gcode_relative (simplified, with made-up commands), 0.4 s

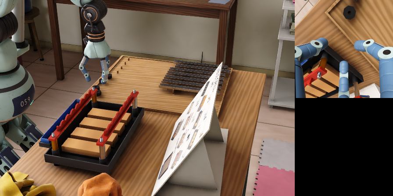R 368 21 893, 2 -1 -100, 93 38 1, 49, tips 0 -40 147, 25 15 147, -25 15 147. Base. Camera 1010 -1247 1585, -30 82 -48, 94 33 -1

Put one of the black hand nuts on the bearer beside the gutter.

G91 G1 X-31.7 Y38.5 Z-34.0 A0.5 B0.5 C3.7 S14.2
M100 (thumb) 0.0 15.2 -4.9
M100 (index) -16.8 -9.0 -8.0
M100 (middle) 16.2 -9.7 -8.0
